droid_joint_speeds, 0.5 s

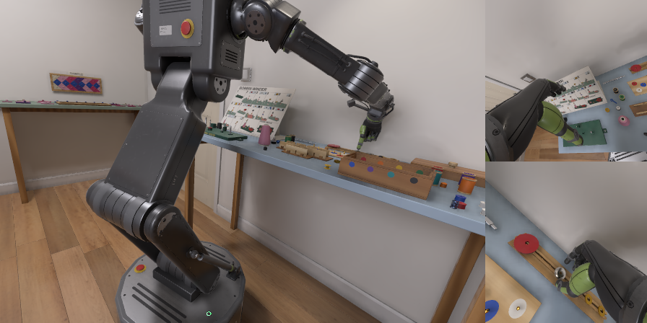R joints 31 58 -28 62 78 -49 -14, 534 -522 839, 0 12 -99, 100 -2 0, 24, tips 15 20 124, 15 74 126, 7 44 74, -10 40 66, -21 39 60. L joints 142 10 -93 103 -76 86 -87, 357 -57 1259, 0 0 -100, -100 0 0, 96, tips 15 12 123, 21 -106 124, 4 -106 125, -13 -107 122, -28 -104 102. Torso joints 458. Base. Camera -575 -528 1005, 85 45 -28, 49 -87 9

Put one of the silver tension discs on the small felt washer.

[-0.02, -0.05, 0.00, -0.07, 0.00, 0.05, -0.06, 0.75, 0.000, 0.000, 0.000, 0.000, 0.000, 0.000, 0.000, 0.000, 0.000, 0.000, 0.000, 0.000, 0.000, 0.000, 0.000, 0.00, 0.00, 0.00, 0.00, 0.00, 0.00, 0.00, 0.00, 0.000, 0.000, 0.000, 0.000, 0.000, 0.000, 0.000, 0.000, 0.000, 0.000, 0.000, 0.000, 0.000, 0.000, 0.000, 0.000, 0.000, 0.000, 0.000]
